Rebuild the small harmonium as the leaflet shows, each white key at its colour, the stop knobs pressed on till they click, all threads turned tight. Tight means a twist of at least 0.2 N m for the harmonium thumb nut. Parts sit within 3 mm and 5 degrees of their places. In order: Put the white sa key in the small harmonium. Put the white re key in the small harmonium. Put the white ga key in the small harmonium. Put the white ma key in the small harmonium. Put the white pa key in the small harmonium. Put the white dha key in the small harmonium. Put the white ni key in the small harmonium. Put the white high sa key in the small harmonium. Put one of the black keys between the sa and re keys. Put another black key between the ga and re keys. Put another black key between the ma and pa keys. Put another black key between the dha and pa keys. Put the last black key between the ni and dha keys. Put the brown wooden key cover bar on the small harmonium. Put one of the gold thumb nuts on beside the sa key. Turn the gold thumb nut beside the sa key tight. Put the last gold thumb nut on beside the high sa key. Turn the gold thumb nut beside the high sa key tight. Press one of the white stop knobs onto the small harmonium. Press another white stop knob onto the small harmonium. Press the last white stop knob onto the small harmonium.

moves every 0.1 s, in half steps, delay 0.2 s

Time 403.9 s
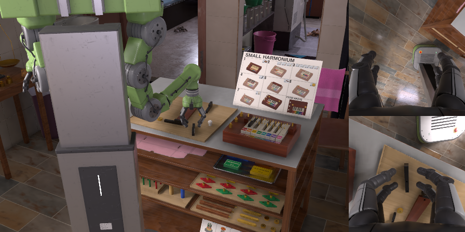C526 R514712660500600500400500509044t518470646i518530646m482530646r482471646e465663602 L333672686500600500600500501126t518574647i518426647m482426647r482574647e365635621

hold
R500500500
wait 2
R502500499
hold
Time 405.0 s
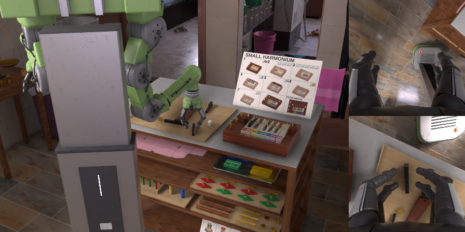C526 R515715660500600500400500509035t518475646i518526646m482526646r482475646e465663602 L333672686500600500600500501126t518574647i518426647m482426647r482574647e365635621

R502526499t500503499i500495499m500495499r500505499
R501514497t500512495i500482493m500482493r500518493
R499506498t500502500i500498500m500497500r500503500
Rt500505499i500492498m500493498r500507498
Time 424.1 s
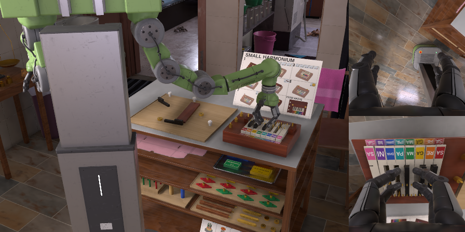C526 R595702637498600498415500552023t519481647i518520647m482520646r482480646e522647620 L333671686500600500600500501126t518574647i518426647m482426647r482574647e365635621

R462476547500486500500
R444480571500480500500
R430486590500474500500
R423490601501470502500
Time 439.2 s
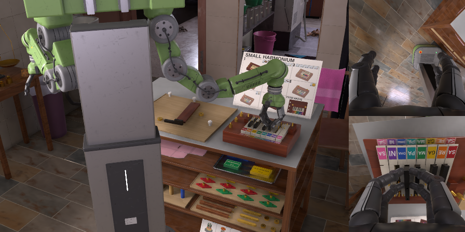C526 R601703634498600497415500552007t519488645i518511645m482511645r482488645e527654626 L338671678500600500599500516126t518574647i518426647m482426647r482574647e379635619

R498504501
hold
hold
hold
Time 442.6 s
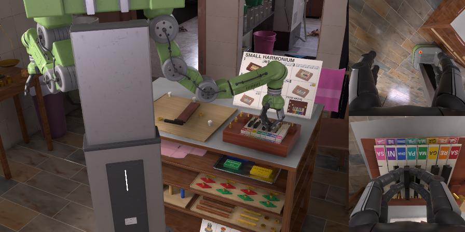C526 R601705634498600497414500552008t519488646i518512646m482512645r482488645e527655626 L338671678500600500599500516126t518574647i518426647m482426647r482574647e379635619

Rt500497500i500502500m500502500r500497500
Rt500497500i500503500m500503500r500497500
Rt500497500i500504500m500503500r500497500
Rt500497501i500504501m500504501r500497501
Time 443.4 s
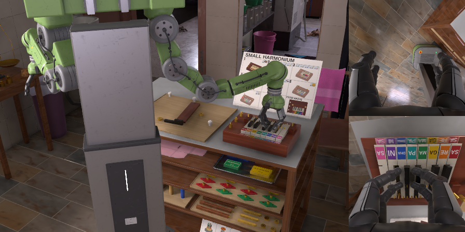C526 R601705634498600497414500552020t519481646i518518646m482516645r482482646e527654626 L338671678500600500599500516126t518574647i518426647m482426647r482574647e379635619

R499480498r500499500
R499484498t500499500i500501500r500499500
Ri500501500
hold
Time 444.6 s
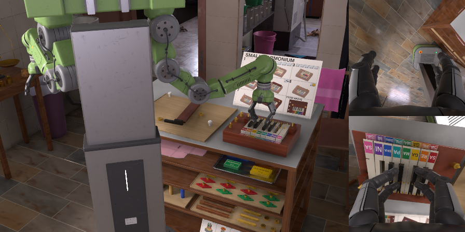C526 R591699639500600497407501537034t519475647i518525647m482525647r482475646e518656627 L338671678500600500599500516126t518574647i518426647m482426647r482574647e379635619

R392500551501450502500
R393506551502450504500e419498483 Le500502500
R391510550502450504500
R391516550501450502500
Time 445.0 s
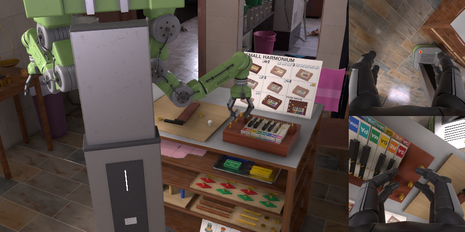C526 R566699652501600497400501497034t519475647i518525647m482525647r482475646e499659626 L338672678500600500599500516126t518574647i518426647m482426647r482574647e379635618

R391524550501448502500
R393528549502448504500
R392528551504450503500
R392528551504450503500
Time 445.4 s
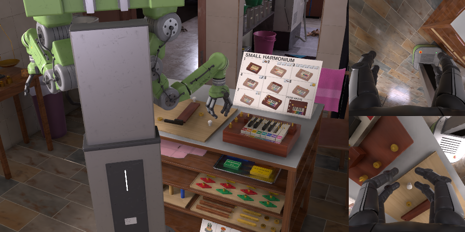C526 R543702663502600497408501461034t519475647i518525647m482525647r482475646e484659620 L338672678500600500599500516126t518574647i518426647m482426647r482574647e379636619

R391526550502450504500
R393524549502450504500
R393522551502450504500
R402520546502454504500
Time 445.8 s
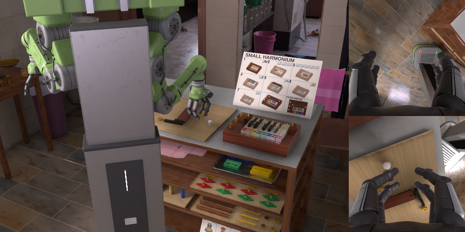C526 R520708674502600498428500430034t519475647i518525647m482525647r482475646e479660612 L338672678500600500599500516126t518574647i518426647m482426647r482574647e379635619

R414516538502460504500
R440510526504472503500
R466506516504484503500
hold
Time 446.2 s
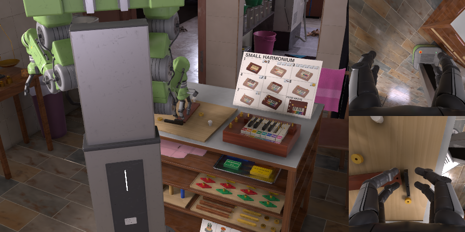C526 R501712683502600499454500411034t519475647i518525647m482525647r482475646e482661610 L338672678500600500599500516126t518574647i518426647m482426647r482574647e379635619

R496500500
R499500498501500502500
hold
hold
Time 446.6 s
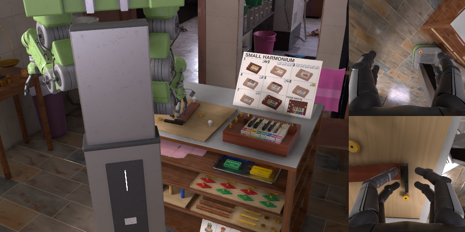C526 R498712685501600500457500410034t519475647i518525647m482525647r482475646e483662610 L338672678500600500599500516126t518574647i518426647m482426647r482574647e379635619

hold
R503498501
hold
R502500499
hold
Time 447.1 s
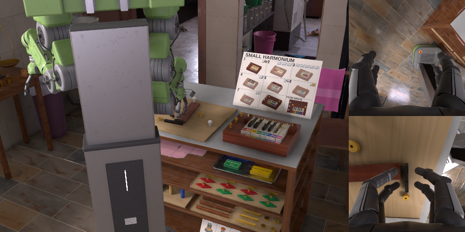C526 R498712685500600500457500409034t519475647i518525647m482525647r482475646e483662610 L338672678500600500599500516126t518574647i518426647m482426647r482574647e379635619

hold
hold
R500510500t500506500i500494500m500494500r500505500e501516502
R498524501t500511500i500489500m500489500r500511500
R498534501t500512500i500488500m500488500r500512500
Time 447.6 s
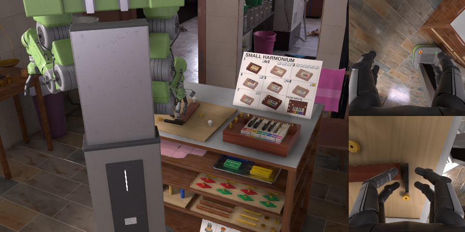C526 R498713685500600500457500410034t519475647i518525647m482525647r482475646e483662610 L338672678500600500599500516126t518574647i518426647m482426647r482574647e379635619

R500536500t500505500i500495500m500494500r500506500
R499528498t500503500i500495500m500495500r500505500
R501514497t500504498i500494498m500494498r500505498
R501504497t500502500i500498500m500498500r500502500
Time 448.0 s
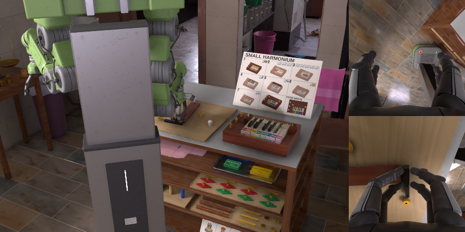C526 R498719685500600500457500409012t519487647i518515647m482514647r482485647e483665610 L338672678500600500599500516126t518574647i518426647m482426647r482574647e379636619

Rt500503499i500496499m500496499r500503499
Rt500506498i500492497m500491497r500508497
Rt500508496i500489495m500489495r500511495
Rt500506497i500491496m500492496r500509496
Rt500504498i500493497m500494497r500507497
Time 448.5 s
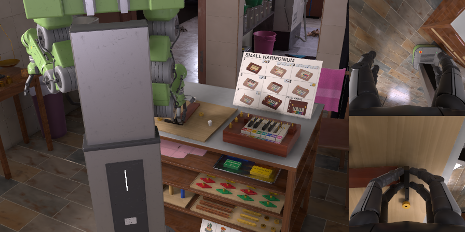C526 R498721685500600500457500410008t519488646i518512646m482512646r482487646e483665610 L338672678500600500599500516126t518574647i518426647m482426647r482574647e378636619

Rm500493497
Rt500506498i500491497m500491497r500509497
R502498499t500509497i500487495m500487495r500512496
R502484499t500512495i500483492m500483492r500517493
R502470499500502500500t500513495i500482492m500482492r500518492
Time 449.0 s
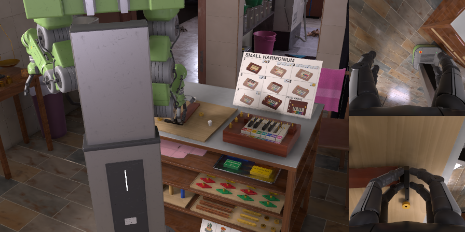C526 R498721685500600500457500410008t519488646i518512646m482512646r482488646e483665610 L338672678500600500599500516126t518574647i518426647m482426647r482574647e378636619

R511464495500506500500t500512494i500482491
R528466489500512500500
R559466479500524500500
R587466468500536500500
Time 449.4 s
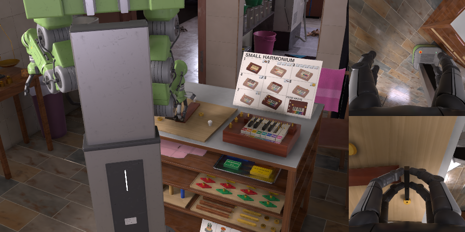C526 R500715685500600500455500411007t519489646i518512646m482511646r482488646e483664610 L338672678500600500599500516126t518574647i518426647m482426647r482574647e378636619

R608468462499544498500
R619468457497548499500
R624468452497550499500
R623466451497552499500
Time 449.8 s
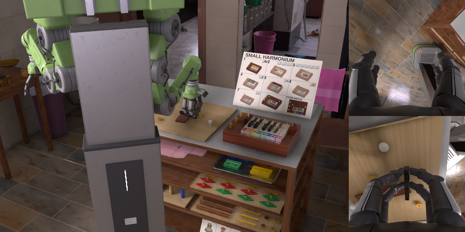C526 R515709679500600501436500424006t519489646i518511646m482511646r482488646e481663612 L338672678500600500599500516126t518574647i518426647m482426647r482574647e378636619

R622464449496552497500
R621464447496552497500
R620464445498552496500
R618466442498552496500
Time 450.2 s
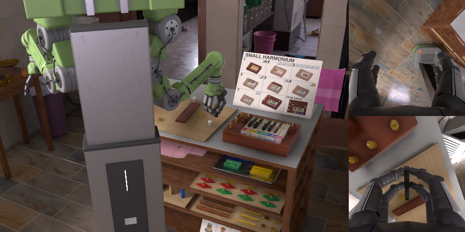C526 R544701667499600499410499457006t519489646i518511646m482511646r482488646e485661621 L338672678500600500599500516126t518574647i518426647m482426647r482574647e378636619

R618470437496552497500
R616476436497550499500
R615484434497550499500
R613494431497552499500
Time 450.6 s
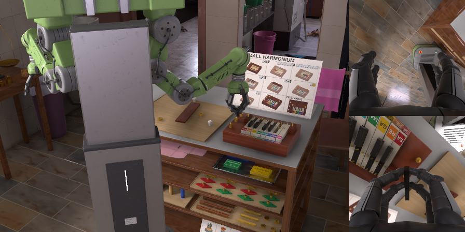C526 R569695655499600498400499493006t519489646i518511646m482511646r482488646e500657627 L338672678500600500599500516126t518574647i518426647m482426647r482574647e378636619

R611504430496552497500
R605510432498550496500
R591514439498542496500
R574516450499534498500
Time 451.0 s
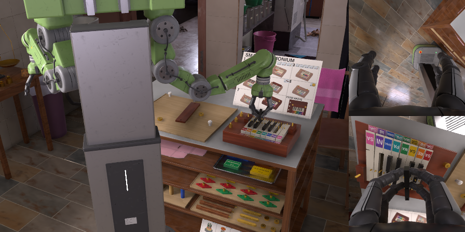C526 R592695641498600497405499530006t519489646i518511646m482511646r482488646e519654628 L338671678500600500599500516126t518574647i518426647m482426647r482574647e378636619

R548516466499524498500
R525514482498512496500
R508512494
R502506499501502497500
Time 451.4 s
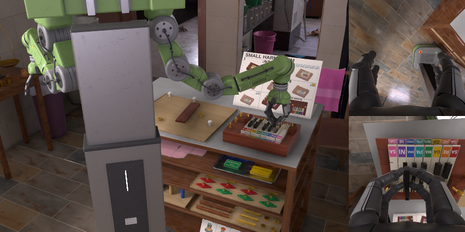C526 R606699631497600497414499551006t519489646i518511646m482511646r482488646e532651626 L338671678500600500599500516126t518574647i518426647m482426647r482574647e378636619

hold
R499500498
hold
hold
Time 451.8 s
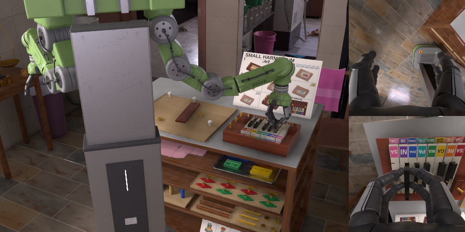C526 R607700631498600497415500552006t519489646i518511646m482511646r482488646e533651625 L338671678500600500599500516126t518574647i518426647m482426647r482574647e378636619

hold
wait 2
R495496498
hold
hold
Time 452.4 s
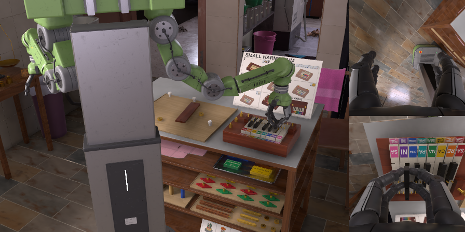C526 R607700631498600497414500552006t519489646i518511646m482511646r482488646e533652625 L338671678500600500599500516126t518574647i518426647m482426647r482574647e378636619

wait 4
R497502499500498500500
R497506499
R499510498500498500500
R499512498
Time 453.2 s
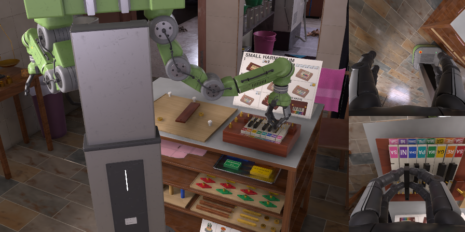C526 R606701631498600497414500551006t519489646i518511646m482511646r482488646e532652625 L338671678500600500599500516126t518574647i518426647m482426647r482574647e378636619

R497514499
R497514499
R498510501
R500506500
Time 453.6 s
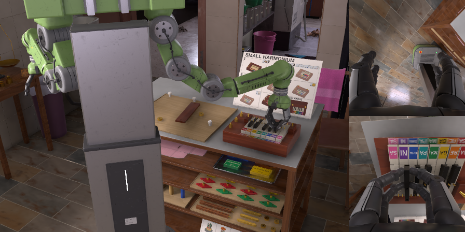C526 R607703631498600497414500551006t519489646i518511646m482511646r482488646e532652625 L338671678500600500599500516126t518574647i518426647m482426647r482574647e379636619

hold
hold
hold
Rt500506497i500491496m500491496r500509496
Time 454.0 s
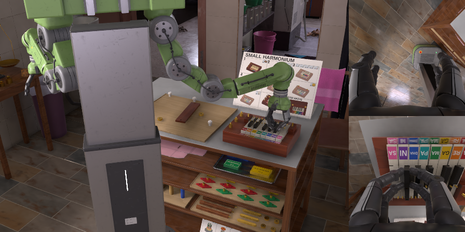C526 R607705631498600497414500551006t519489646i518511646m482511646r482488646e532653625 L338671678500600500599500516126t518574647i518426647m482426647r482574647e378636619

Rt500499500i500499500m500499500r500501500
Ri500501500m500501500r500499500
Rt500499500i500502500m500502500r500499500
Rt500499500i500502500m500502500r500498500
Rt500497500i500502500m500502500r500498500
Rt500494500i500505500m500507500r500494500
R497498499i500505500m500508500r500495500
